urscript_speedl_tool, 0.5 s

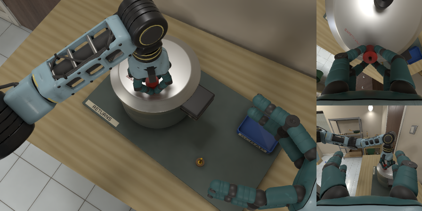R 93 371 98, -86 7 51, 51 4 86, 112, tips 19 -66 131, 19 66 131, -19 66 131, -19 -66 131. L -43 594 317, 0 100 0, 98 0 20, 16, tips 18 18 132, 19 -14 132, -19 -5 132, -19 9 132. Base. Camera 807, -4 92 40, 100 5 0

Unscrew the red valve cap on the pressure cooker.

speedl(in_tool([0.000, 0.000, 0.000, 0.00, 0.00, 0.00]), a=5) # right
rq_move(0) # right
set_thumb([0.000, 0.000, 0.000]) # right
set_index([0.000, 0.000, 0.000]) # right
set_middle([0.000, 0.000, 0.000]) # right
set_ring([0.000, 0.000, 0.000]) # right
speedl(in_tool([0.000, 0.000, 0.000, 0.00, 0.00, 0.00]), a=5) # left
rq_move(225) # left
set_thumb([0.002, 0.001, -0.002]) # left
set_index([0.000, -0.001, 0.000]) # left
set_middle([0.000, 0.001, -0.003]) # left
set_ring([0.000, 0.005, -0.003]) # left
set_base([0.000, 0.000, 0.000])
